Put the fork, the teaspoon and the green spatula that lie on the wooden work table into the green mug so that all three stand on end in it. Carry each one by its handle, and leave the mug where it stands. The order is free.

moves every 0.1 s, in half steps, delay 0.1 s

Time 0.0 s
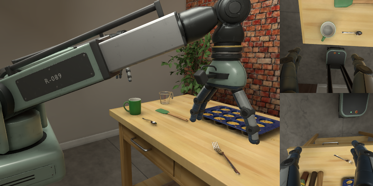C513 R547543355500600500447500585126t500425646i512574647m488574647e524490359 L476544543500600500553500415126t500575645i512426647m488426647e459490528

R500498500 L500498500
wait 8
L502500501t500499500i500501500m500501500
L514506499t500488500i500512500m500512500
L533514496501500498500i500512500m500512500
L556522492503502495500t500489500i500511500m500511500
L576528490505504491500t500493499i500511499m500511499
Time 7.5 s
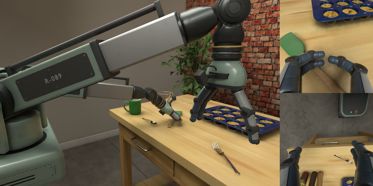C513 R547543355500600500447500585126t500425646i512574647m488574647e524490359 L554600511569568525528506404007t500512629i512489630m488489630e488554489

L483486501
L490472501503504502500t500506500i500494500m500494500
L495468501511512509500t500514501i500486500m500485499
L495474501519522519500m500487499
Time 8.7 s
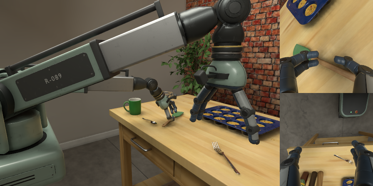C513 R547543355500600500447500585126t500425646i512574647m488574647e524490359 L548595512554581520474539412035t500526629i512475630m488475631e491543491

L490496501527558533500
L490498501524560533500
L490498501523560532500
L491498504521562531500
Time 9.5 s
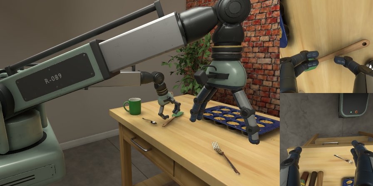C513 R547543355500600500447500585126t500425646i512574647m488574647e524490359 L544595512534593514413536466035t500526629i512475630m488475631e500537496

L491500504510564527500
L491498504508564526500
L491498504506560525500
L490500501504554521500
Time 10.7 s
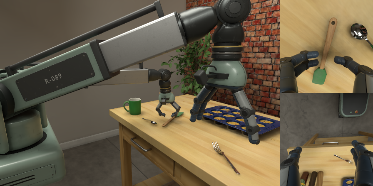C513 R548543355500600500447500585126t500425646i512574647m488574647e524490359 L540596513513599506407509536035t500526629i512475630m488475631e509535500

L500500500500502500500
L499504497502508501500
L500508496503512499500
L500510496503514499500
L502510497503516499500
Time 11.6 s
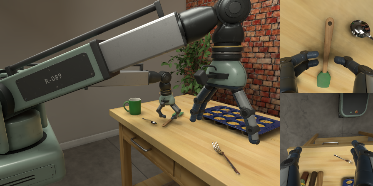C513 R548543355500600500447500585126t500425646i512574647m488574647e524490359 L541599512513599508413507549035t500526629i512475630m488475631e509537499

L498512499
L500512500
L500514500
L500512500
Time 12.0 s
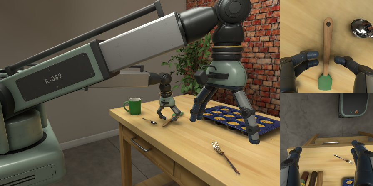C513 R548543355500600500447500585126t500425646i512574647m488574647e524490359 L541602511512599508415507552035t500526629i512475630m488475631e510539498

L497512501
L497512501
L497512501
L499512502
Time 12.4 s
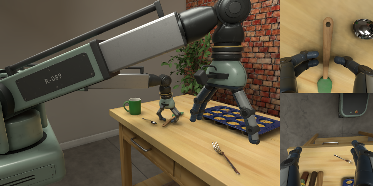C513 R548543355500600500447500585126t500425646i512574647m488574647e524490359 L541604511512599508415507552035t500526629i512475630m488475631e509541498

L499514502
L500498500
hold
Lt500501502i500500501
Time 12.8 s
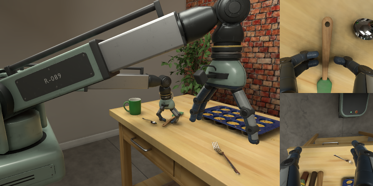C513 R547543355500600500447500585126t500425646i512574647m488574647e524490359 L541604511512599508415506552034t500526629i512475630m488475631e509542498

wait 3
L499502502
L499504502t500495501i500505500m500505500
Lt500495500
L500504500i500506500m500505500
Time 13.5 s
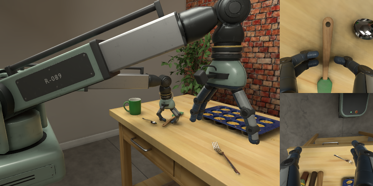C513 R547543355500600500447500585126t500425646i512574647m488574647e524490359 L540604511512599508415507552033t500525630i512476631m488475631e509541498

Li500505500m500505500
Lt500498500i500505500m500505500
Li500505500m500505500
Lt500497500i500505500m500505500
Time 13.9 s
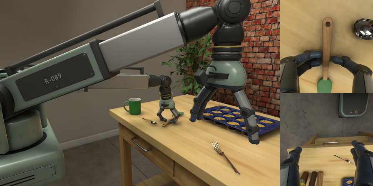C513 R547543355500600500447500585126t500425646i512574647m488574647e524490359 L541604511512599508415507552021t500521629i512483631m488483631e509542498

Lt500497501i500505500m500505500
Lt500496501i500505500m500505500
Lt500501501i500505501m500505500
Lt500499499i500501499m500501499
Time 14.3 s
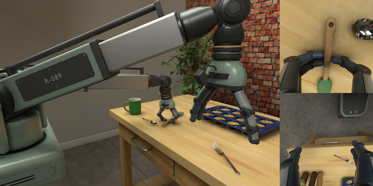C513 R547543355500600500447500585126t500425646i512574647m488574647e524490359 L540604511512599508415507552014t500518629i512488631m488487631e509542498

Lt500496497i500502498m500503497
Lt500492496i500504497m500505496
Lt500492496i500505497m500506497
Lt500491497i500507498m500507498
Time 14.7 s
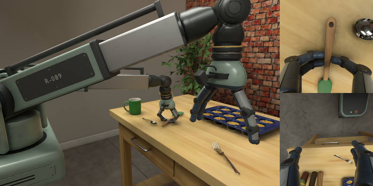C513 R547543355500600500447500585126t500425646i512574647m488574647e524490359 L541605511512599508415507552012t500517628i512488629m488488630e509542498

Lt500492497m500507497
hold
L499498502i500507497
L499496502
L499490502
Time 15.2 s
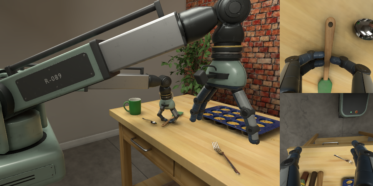C513 R547543355500600500447500585126t500425646i512574647m488574647e524490359 L541604511512599508415507552011t500516629i512489630m488489630e509542498

L499484502
L500478500
L500476500
L500470500
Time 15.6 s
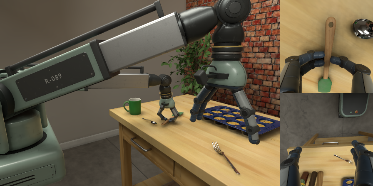C513 R548543355500600500447500585126t500425646i512574647m488574647e524490359 L541602511512599508415507552011t500516629i512489630m488489630e509539498

L500466500
L499456502
L499452502
L499460502
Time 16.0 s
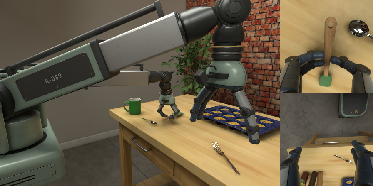C513 R548543355500600500447500585126t500425646i512574647m488574647e524490359 L541596511512599508415507552011t500516629i512489630m488489630e509534499

hold
hold
hold
hold
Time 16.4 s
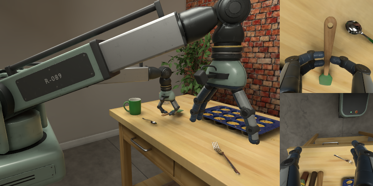C513 R548543355500600500447500585126t500425646i512574647m488574647e524490359 L541593511512599508415507552011t500517629i512488630m488489631e509532499

L500478500499498497500
L499456502497496498500
L496430502490488494500
L495414504480480490500
L491406507471470487500
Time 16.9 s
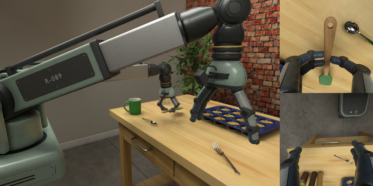C513 R548543355500600500447500585126t500425646i512574647m488574647e524490359 L541587511514599506413509549011t500517629i512488630m488489631e509527499

L490406508464462483500
L487408511459458482500
L483410513459456482500
L479412515457456481500
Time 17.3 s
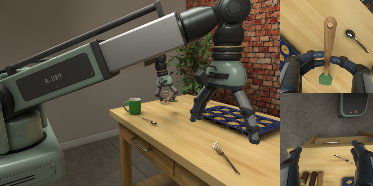C513 R548543355500600500447500585126t500425646i512574647m488574647e524490359 L539569512524596488407526524011t500517629i512488630m488489631e501512511

L475414518457456481500
L470416522457456481500
L466418526457456481500
L459424529459456480500
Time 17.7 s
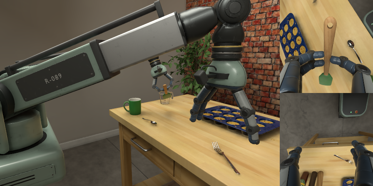C513 R547543355500600500447500585126t500425646i512574647m488574647e524490359 L536557514537589475407537495011t500517629i512488630m488489631e492506518

L455428532459456480500
L449432535459458480500
L445438537457458481500
L440444541457456481500
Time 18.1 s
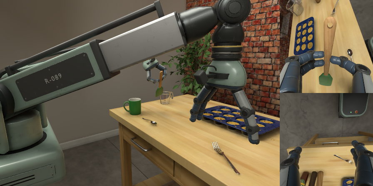C513 R547543355500600500447500585126t500425646i512574647m488574647e524490359 L530544519554577466417542462011t500517629i512488630m488489631e476502526

L438448545457456481500
L435452545459456482500
L433456546459456482500
L431464545459456482500
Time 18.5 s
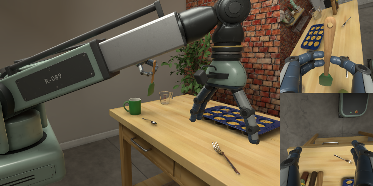C513 R547543355500600500447500585126t500425646i512574647m488574647e524490359 L518534528573559465438535430011t500517629i512488631m488489631e454503532

L430468547459456480500
L429476548459456480500
L425480551459458480500
L419488554459458482500
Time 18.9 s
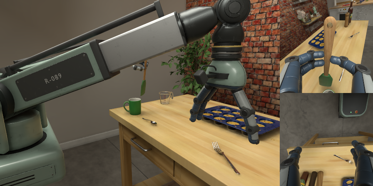C513 R547543355500600500447500585126t500425646i512574647m488574647e524490359 L507528536586543473462520410011t500517629i512488631m488489631e437507533

L416496559463460485500
L420504564472470488500
L432510562482482491500
L466516545491492495500
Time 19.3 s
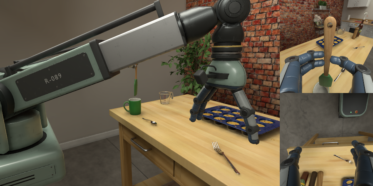C513 R547543355500600500447500585126t500425646i512574647m488574647e524490359 L495527545594532484482504402011t500517629i512488631m488489631e424512534

L498520527
L514514511
hold
hold
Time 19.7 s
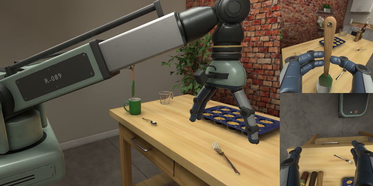C513 R547543355500600500447500585126t500425646i512574647m488574647e524490359 L492530551595529487486500401011t500517629i512488631m488489631e421515538

Li500508495
hold
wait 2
L507506500
L514518499501500503500
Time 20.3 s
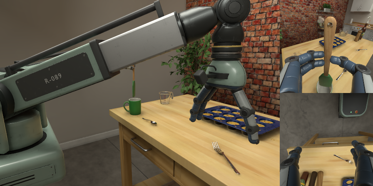C513 R547543355500600500447500585126t500425646i512574647m488574647e524490359 L492530551595529487486501401011t500517629i512488631m488489631e422516538

L520532498501500505500
L520544498500500507500
L515558498501500505500
L510570499501500505500
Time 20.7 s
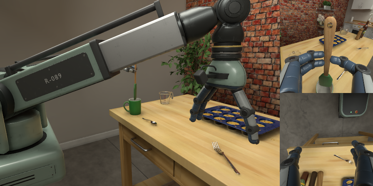C513 R547543355500600500447500585126t500425646i512574647m488574647e524490359 L496536551594532487486500401011t500517629i512488631m488489631e425518538

L507576500
L505574499
L505566499
L504554500
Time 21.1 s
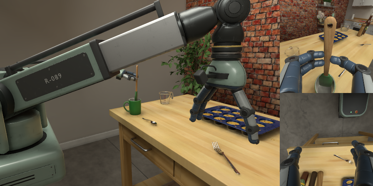C513 R547543355500600500447500585126t500425646i512574647m488574647e524490359 L497549551593533487486501401011t500517629i512488631m488489631e426527538

L503542499
L502530501t500494497i500507496m500505497
L500518500t500498499i500502499m500502499
L500506500t500501500i500499500m500499500
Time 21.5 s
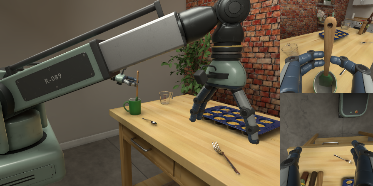C513 R547543355500600500447500585126t500425646i512574647m488574647e524490359 L498557551593533487486501401012t500517629i512488631m488489631e427535538

Lt500503500i500497500m500497500
Lt500505500i500495500m500494500
Lt500507500i500491499m500491500
Lt500503500i500493500
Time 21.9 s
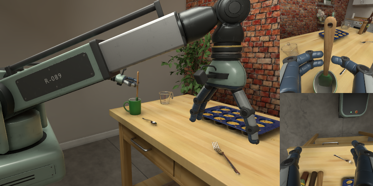C513 R547543355500600500447500585126t500425646i512574647m488574647e524490359 L498557551593533487486501401022t500522629i512483631m488483631e427535538

Li500496500
hold
hold
hold
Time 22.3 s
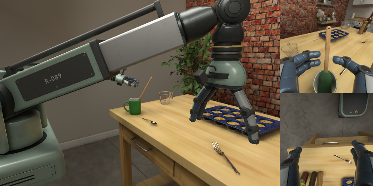C513 R547543355500600500447500585126t500425646i512574647m488574647e524490359 L498557551593534487486501401027t500523629i512479631m488479631e427535538

hold
L486490503t500499500m500501500
L470478503t500497499i500502499m500502499
L450464502t500499500i500501500m500501500
L434456498504502500500t500498499i500502499m500502499
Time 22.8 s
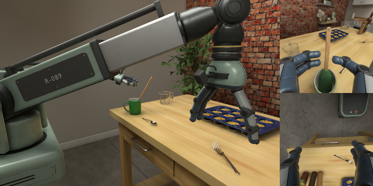C513 R547543355500600500447500585126t500425646i512574647m488574647e524490359 L494554551593534487486501401024t500521629i512480630m488480630e424533538

L423452489521512503500t500496499i500503499m500503499
L419454479538522507500t500500501i500500501m500500501
L429462471550532509500m500499501
L440472468555538510500i500499501
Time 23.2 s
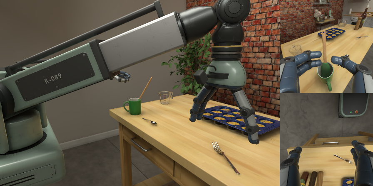C513 R547543355500600500447500585126t500425646i512574647m488574647e524490359 L482547549591537485478514403022t500520629i512481630m488481630e416527536

L452482464557540511500
L458488461556542508500
L463490457556542508500
L467494454554544507500
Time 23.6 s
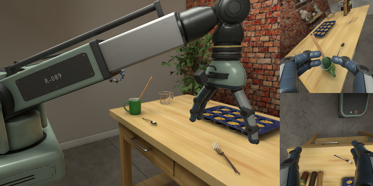C513 R547543355500600500447500585126t500425646i512574647m488574647e524490359 L473545543585548478456542421024t500521630i512480631m488480631e411519534

L473500451554546507500
L480506451552548506500
L492514451552548506500
L503522453551550505500
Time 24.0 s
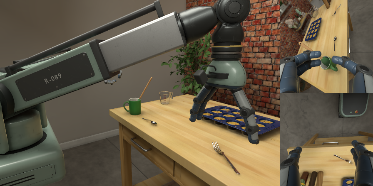C513 R547543355500600500447500585126t500425646i512574647m488574647e524490359 L468545534577559474437561452024t500521630i512480631m488480631e410514529

L516528458549550504500
L528532465549552504500
L535534472547552503500
L541534478547554503500
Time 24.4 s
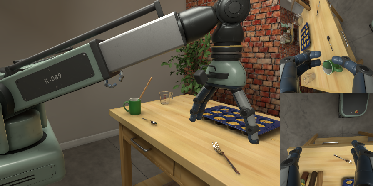C513 R547543355500600500447500585126t500425646i512574647m488574647e524490359 L472551527566569471427568498024t500521630i512480631m488480631e418513524

L543534484545554503500
L545534487543556502500
L546534490543556502500
L547534491541558501500
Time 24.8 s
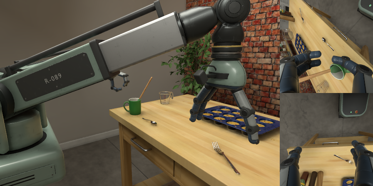C513 R547543355500600500447500585126t500425646i512574647m488574647e524490359 L479558524555578470433563539024t500521630i512480631m488480631e429514523

L548534494540558503500
L548532494538558502500
L548532494537560504500
L548532494536560503500
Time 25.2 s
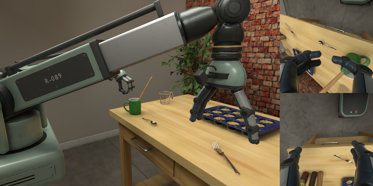C513 R547543355500600500447500585126t500425646i512574647m488574647e524490359 L486563523546584472449551569024t500521630i512480631m488480631e439515523

L549534497535562504500
L547534496533562503500
L547536496533564503500
L545536495530564504500
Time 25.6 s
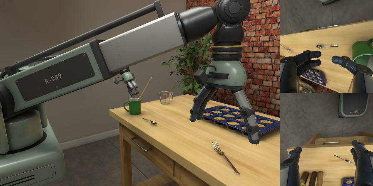C513 R547543355500600500447500585126t500425646i512574647m488574647e524490359 L495570522532591476482531593024t500521630i512480631m488480631e456517521

L543540495530564504500
L541542494529564506500
L538544495526564507500
L537546497525566508500
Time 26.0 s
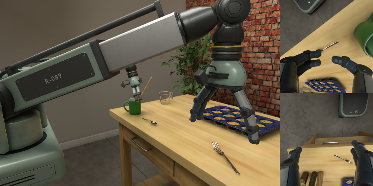C513 R547543355500600500447500585126t500425646i512574647m488574647e524490359 L501576521523595481514517598024t500521630i512480631m488480631e465519519

L534554497523564509500
L531562495521562508500
L525570497517552506500
L519574495513540505500
